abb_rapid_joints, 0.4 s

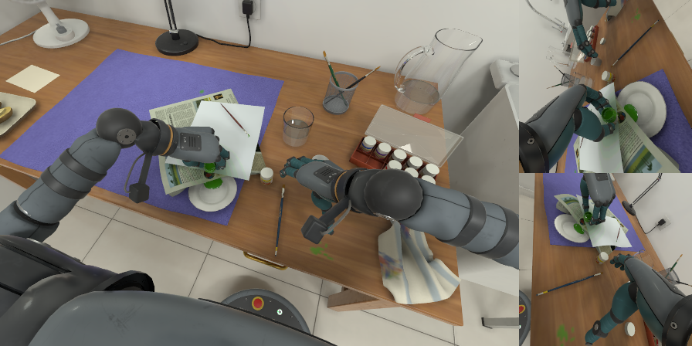R joints 65 40 -82 130 46 -66 41, 350 0 827, 0 0 -100, 64 77 0, 96, tips 15 -30 113, 21 123 113, 4 123 114, -13 124 111, -28 118 91. L joints -8 53 7 126 69 -69 -47, 377 238 816, 30 13 -94, -41 91 0, 22, tips 14 -28 124, 24 -66 126, 6 -63 126, -10 -42 59, -22 -40 53. Torso joints 655. Camera 118 23 1282, 50 17 -85, 32 -95 0
T_ROB_R: MoveAbsJ [65.1,40.1,-82.1,129.6,46.3,-66.3,41.2], vmax, fine, tool0;
T_ROB_R: g_MoveTo 96.0;
T_ROB_R: Set_thumb [15.1,-29.7,112.7];
T_ROB_R: Set_index [21.1,122.6,112.7];
T_ROB_R: Set_middle [4.0,123.4,114.3];
T_ROB_R: Set_ring [-12.5,123.9,110.9];
T_ROB_R: Set_little [-28.4,118.0,91.4];
T_ROB_L: MoveAbsJ [-8.1,53.2,7.4,126.2,69.5,-68.8,-46.9], vmax, fine, tool0;
T_ROB_L: g_MoveTo 22.1;
T_ROB_L: Set_thumb [14.5,-27.7,124.4];
T_ROB_L: Set_index [23.7,-66.2,125.9];
T_ROB_L: Set_middle [6.0,-63.3,125.6];
T_ROB_L: Set_ring [-10.4,-41.5,58.7];
T_ROB_L: Set_little [-21.8,-40.4,53.3];
Set_torso [655.0];

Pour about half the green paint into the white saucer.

T_ROB_R: MoveAbsJ [65.1,40.1,-82.1,129.6,46.3,-66.3,41.1], vmax, fine, tool0;
T_ROB_R: Set_thumb [15.0,-29.8,112.3];
T_ROB_R: Set_index [21.0,123.1,112.8];
T_ROB_R: Set_middle [4.1,123.4,114.2];
T_ROB_R: Set_ring [-12.5,124.1,110.8];
T_ROB_R: Set_little [-28.7,119.5,89.8];
T_ROB_L: MoveAbsJ [8.2,54.3,-2.1,112.4,79.3,-76.8,-47.3], vmax, fine, tool0;
T_ROB_L: g_MoveTo 7.2;
T_ROB_L: Set_thumb [15.4,-35.6,122.5];
T_ROB_L: Set_index [22.7,-61.6,124.8];
T_ROB_L: Set_middle [5.9,-59.7,124.3];
T_ROB_L: Set_ring [-10.4,-41.6,58.4];
T_ROB_L: Set_little [-21.4,-40.4,53.8];
